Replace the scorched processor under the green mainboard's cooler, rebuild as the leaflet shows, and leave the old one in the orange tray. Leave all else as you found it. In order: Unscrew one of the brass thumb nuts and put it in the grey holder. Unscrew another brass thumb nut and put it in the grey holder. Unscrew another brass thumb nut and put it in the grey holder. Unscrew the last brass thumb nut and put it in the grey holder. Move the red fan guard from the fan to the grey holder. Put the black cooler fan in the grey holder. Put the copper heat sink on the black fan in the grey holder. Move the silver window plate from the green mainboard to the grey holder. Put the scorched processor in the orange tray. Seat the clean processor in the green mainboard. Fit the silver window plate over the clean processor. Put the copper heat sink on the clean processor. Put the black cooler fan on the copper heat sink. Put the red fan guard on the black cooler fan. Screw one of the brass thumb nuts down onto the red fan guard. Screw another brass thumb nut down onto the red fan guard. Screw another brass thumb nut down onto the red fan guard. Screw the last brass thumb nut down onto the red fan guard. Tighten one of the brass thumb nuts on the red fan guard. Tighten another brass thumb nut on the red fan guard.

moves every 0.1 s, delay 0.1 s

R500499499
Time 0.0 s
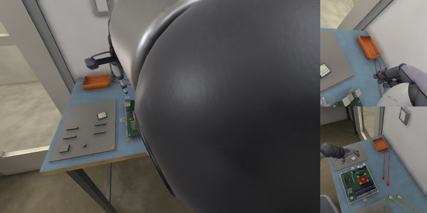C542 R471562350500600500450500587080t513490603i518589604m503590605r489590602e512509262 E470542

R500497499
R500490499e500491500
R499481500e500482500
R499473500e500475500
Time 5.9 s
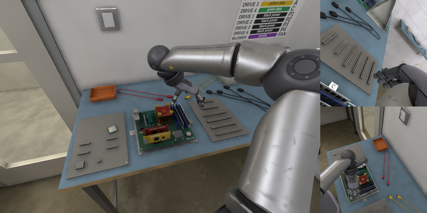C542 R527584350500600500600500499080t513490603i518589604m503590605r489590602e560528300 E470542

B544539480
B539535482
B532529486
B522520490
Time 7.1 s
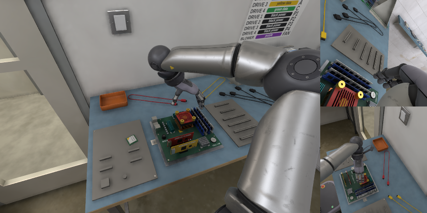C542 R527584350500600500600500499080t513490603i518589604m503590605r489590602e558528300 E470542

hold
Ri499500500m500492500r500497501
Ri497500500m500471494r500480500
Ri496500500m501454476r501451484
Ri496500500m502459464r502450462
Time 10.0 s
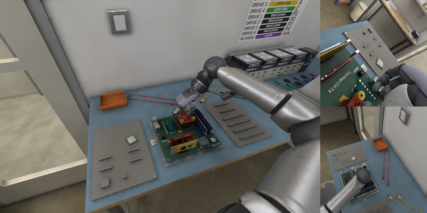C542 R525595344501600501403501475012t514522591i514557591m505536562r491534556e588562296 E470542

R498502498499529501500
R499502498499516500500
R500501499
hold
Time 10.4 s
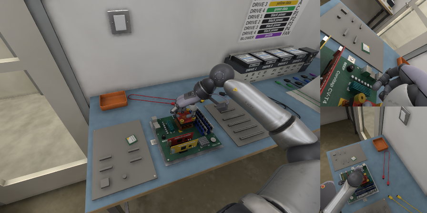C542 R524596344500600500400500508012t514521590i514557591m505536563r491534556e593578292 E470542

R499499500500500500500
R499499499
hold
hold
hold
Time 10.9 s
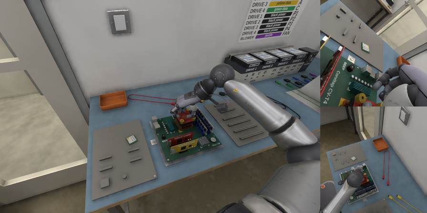C542 R524596344500600500400500509012t514521590i514557591m505536563r491534556e593578292 E470542

hold
R498507500e501499499
R497513500e502498498
R497517499
R498515499
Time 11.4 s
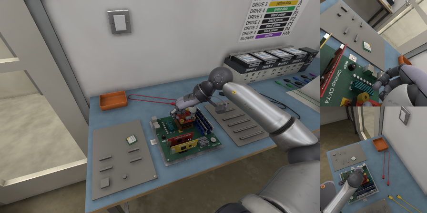C542 R524599344500600500400500509012t514521590i514557591m505536563r491534556e593578292 E470542

R499510499
hold
hold
hold
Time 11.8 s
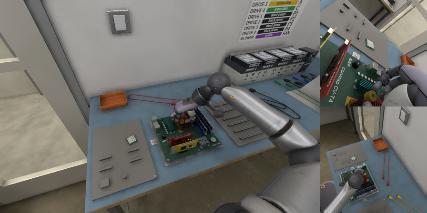C542 R524602344500600500400500509012t514521590i514557591m505536563r491534556e594579291 E470542

E498500
E481500
R499499500 E453500
E423500
E406500
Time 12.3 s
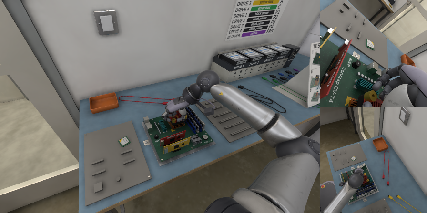C542 R512602345500600500400500498012t514521590i514557591m505536563r491534556e587579300 E464542

E412500
E438500
hold
hold
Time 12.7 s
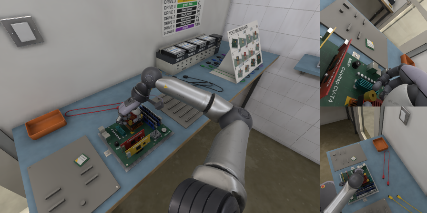C542 R472602341500600500406500465012t514521590i514557591m505536563r491534556e558579324 E444542

hold
hold
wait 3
E514500
E541500
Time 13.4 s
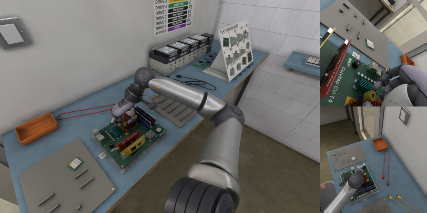C542 R469602340500600500407500462012t514521590i514557591m505536563r491534556e555579326 E443542

E572500
E592500
E591500
E568500
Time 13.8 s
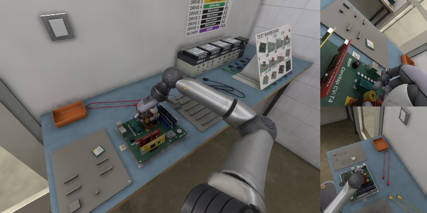C542 R496602345500600500401500485012t514521590i514557591m505536563r491534556e576579311 E456542

hold
hold
hold
hold
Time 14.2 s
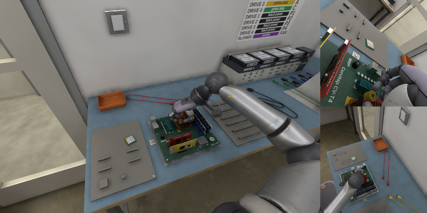C542 R523602344500600500400500508012t514521590i514557591m505536563r491534556e593579292 E470542

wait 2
Rt500501500
Rt500505500i500495500
hold
Ri501495500
Rt501502500i501495500
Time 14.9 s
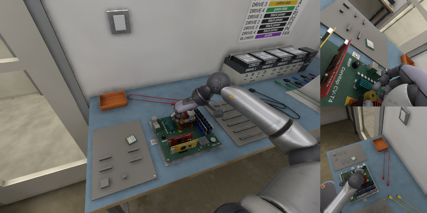C542 R524602344500600500400500509007t514525590i515554591m505536563r491534556e594579291 E470542

Rt500497500i500495500
Ri500495500
Rt500502498i500497498m500500499r500500499
Rt501511495i502491494m500500498r500500497
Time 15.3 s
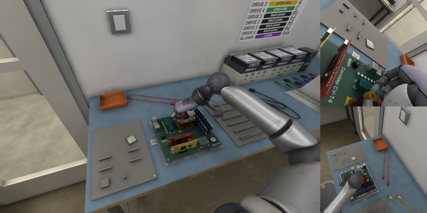C542 R524602344500600500400500509006t514524591i515549592m505536563r491534556e594579291 E470542

Rt502517492i503487490m500500497
Ri503486491m500500497
R500499499500496499500t502516492i503484490m500500497r500500498
R500499499500491499500m500500497r500500498
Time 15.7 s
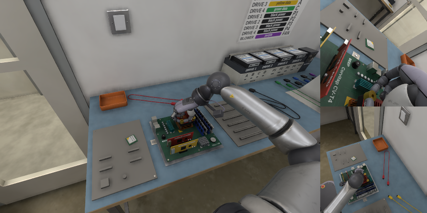C542 R524602344500600500400500509003t514527590i516549591m505536560r491534553e594579291 E470542

R499500499500485499500r500500498
R499500499500480500500m500500497r500500498
R499500498500475500500
R499500498500471500500i503483489m500500498r500501498
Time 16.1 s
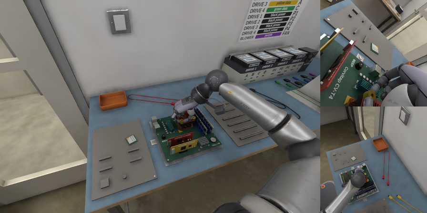C542 R524602344500600500400500493003t516527590i516549592m505536556r491534551e592575293 E470542

R499500498500467500500
R499500498500462500500m500501498r500501498
R499500498500455499500
R500500498500449499500
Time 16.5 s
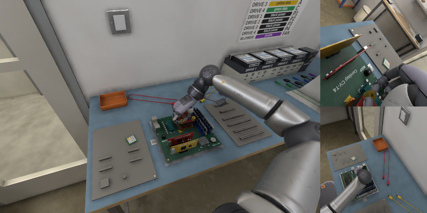C542 R523602344500600500410500456003t516527590i516549592m505537554r491535548e587565298 E470542

R500500498500442500500
R500500497500435500500
R501500498500431500500
R501500498500429499500
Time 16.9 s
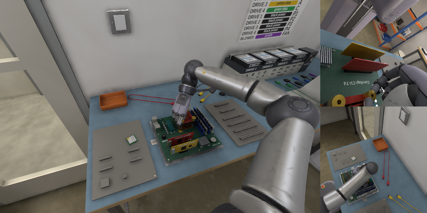C542 R523602343500600500459500409003t515527590i516549592m505537553r491535548e575555308 E470542

R501500498500429499500e466478510
R501500499500429500500e468467501
R502500499499430500500
R502500499499430500500e491478493
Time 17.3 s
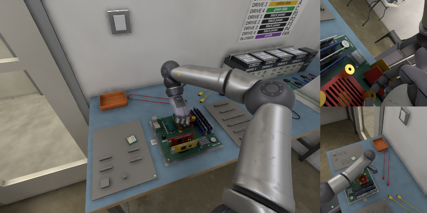C542 R524602343500600501544500410003t515527590i516549592m505537553r491535548e562547312 E470542

R502500500500429499500
R502500500500429500500
R501500501500429500500
R501500501499430500500
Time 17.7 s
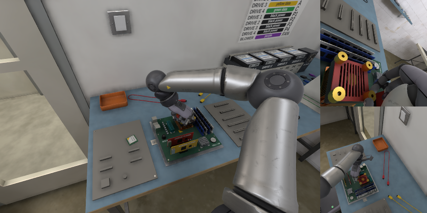C542 R525602343500600500597500476003t515527590i516549592m505537553r491535548e562541309 E470542

R501500501500430500500
R500500502500430500500
R499500501500429500500e555554478
R498500501500429500500e555583477
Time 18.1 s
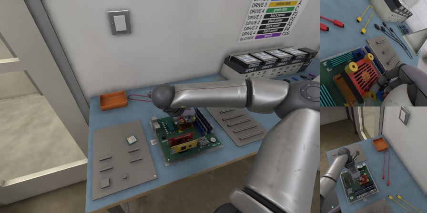C542 R525602343500600500581500558004t515527590i516548592m505537553r491535548e576545303 E470542

R498500501500429500500
R498500501500430500500e532586469
R498500501501435499500
R499500500501442500500
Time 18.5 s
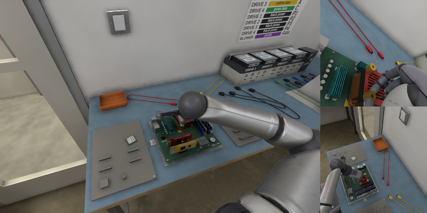C542 R524602343500600499507501600003t515527590i516549592m505537553r491535548e592574293 E470542

R499500500501454500500
R499500500500467500500
R499500500500480500500
hold
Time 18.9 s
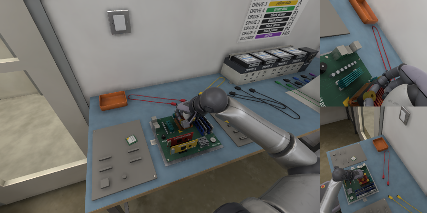C542 R524602344500600501448500586003t515527590i516548592m505537553r491535548e595587287 E470542

hold
hold
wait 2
Rt501512494i502488492r500501499
R499499499500502500500t500504499i500496498r500501500
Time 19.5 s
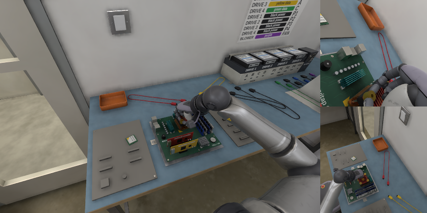C542 R524602344500600500442500581003t515527590i516548592m505537553r491535548e595587286 E470542

R500499499500509500500t500499500i500501500r500499500
R500499499500519500500t500497500i500502500r500499501
R500499499500532500500t500496500i500503500
R500499499500543500500t500495501i500505500
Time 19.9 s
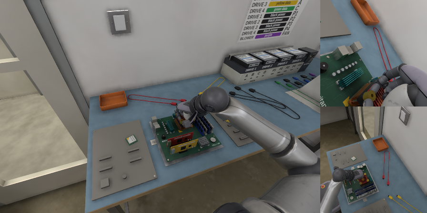C542 R524602344500600500454500589007t515525590i515551592m505537553r491535548e595587287 E470542

R500499498500555500500t500498500i499506499m500499504r500499503
R499499498500564500500i499504499m500499506r500499505
R499499499501569500500t500501500m500499507
R499499499501571500500t500501500m500500505r500500504
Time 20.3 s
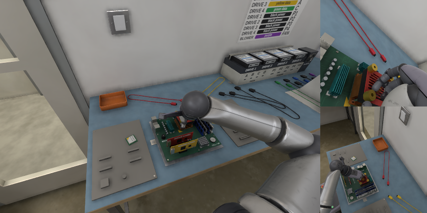C542 R525602343500600499520501598012t515522590i515556591m505536558r491534552e592574294 E470542

R498500498501571500500r500500503e450436530
R498500498501570499500m500501502e444435521
R498499498501570499500e439434511
R499497498501571499500m500500501e439440503
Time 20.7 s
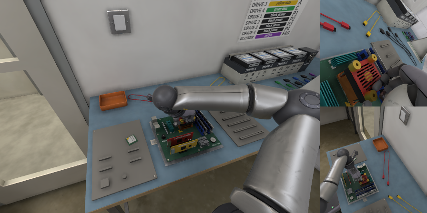C542 R525603343500600499588500548011t515523591i514556591m505537562r491534555e576550304 E470542

R499497499501572500500e446458501
R498498499501571500500e454474502
R497499499501571500500
R497499499501570500500
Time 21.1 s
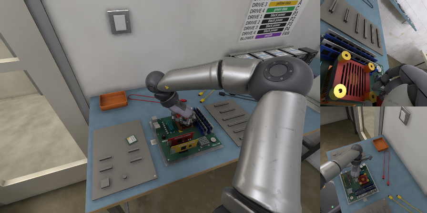C542 R525602343500600500593500463011t515523591i514556591m505537562r491534555e556533306 E470542

R497499499500570500500
R498499500500570501500
R499499500500570501500
R499499500500570500500e536516495
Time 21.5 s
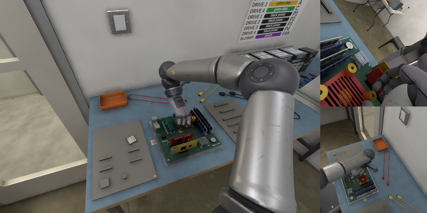C542 R524602343500600501531500405011t515523591i514556591m505536562r491534555e553535308 E470542

R499499500500570500500e554530492
R499500500500570500500e568545486
R500499500500571500500e571558479
R499499500500571500500e566572473
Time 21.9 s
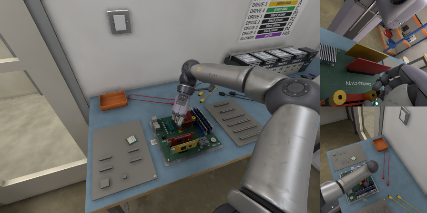C542 R524602343501600501448501415011t515523591i514556591m505536562r491534555e570544305 E470542

R499498500500571501500
R500498501500570501500
R500498501500563501500e526566472
R499499500500555501500
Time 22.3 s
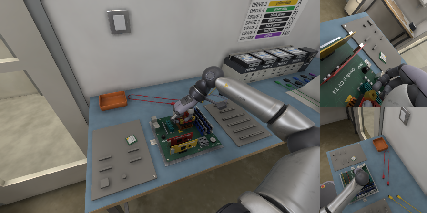C542 R524602344501600500401501484011t515523591i514556591m505536562r491534555e590569295 E470542

R500500500500541500500e509528483
R500499500500529501500
R500500500500516500500
hold
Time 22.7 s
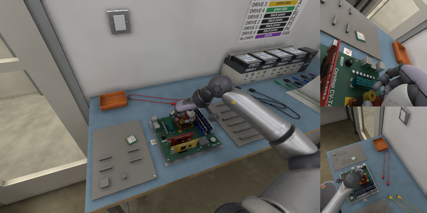C542 R524602344500600500405500533011t515523591i514556591m505536562r491534555e594583289 E470542

hold
hold
R499500499t500504500i500496500
R499501499499499500500t500505500
Ri501495500
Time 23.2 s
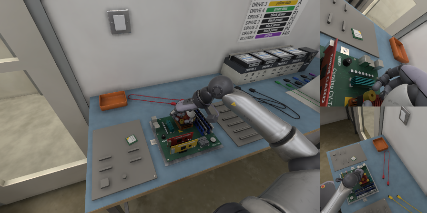C542 R524602344500600500407500536010t515523591i514556591m505536562r491534555e595583288 E470542

Ri501495500
R499500499500499500500t500497500i501495500
R499500500500498500500t500497500i500499500
R499500500500491500500t500502498i500498498m500500499
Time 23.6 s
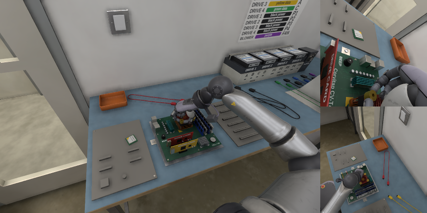C542 R524602344500600499406500535005t514526591i515550592m505536562r491534555e595583288 E470542

R499499499500481500500t501507497i501494496m500500497r500500497
R499499499500468500500t501509496i502492495
R499499499500456500500m500500497
R499499498500444500500t500508497i501491496m500500497r500500498
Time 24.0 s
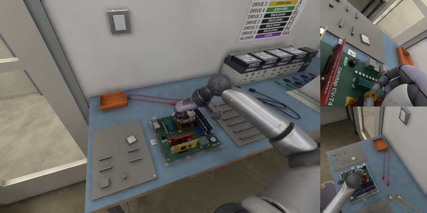C542 R524602344500600499401500515003t515527589i516550591m505537560r491534553e594580290 E470542

R499499497500436500500r500500498
R499499497500432501500t501508497m500500497r500500498
R499499498500430501500i502490495r500500498
R499500497500429501500
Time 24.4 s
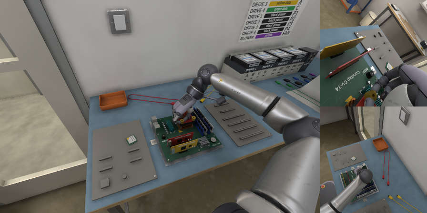C542 R524602343501600500417500445003t514528590i515550591m505537557r491534551e585562300 E470542

R499500497500429500500m500500498r500501498
R500500497500429500500e460486522
R500500498500429500500e466486515
R500500498500429500500m500501499r500501499e468475506
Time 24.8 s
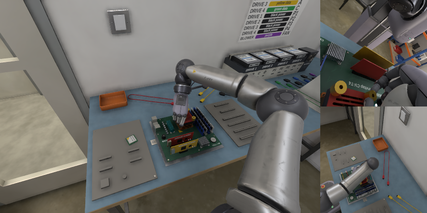C542 R523602343500600500489500401003t515527590i515549591m505537554r491535548e569552310 E470542

R501500498500430500500e472465497
R502499499500430500500
R502499499500430500500
R502499500500429500500
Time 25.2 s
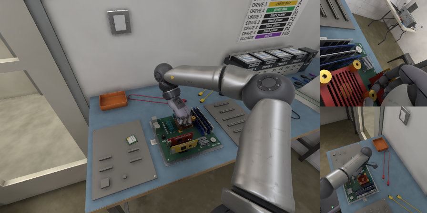C542 R524602342500600500569500427004t516527590i515549591m505538553r491536547e560543311 E470542

R502499500500429500500
R501499500500430500500
R501499501500430500500
R501499501500430500500
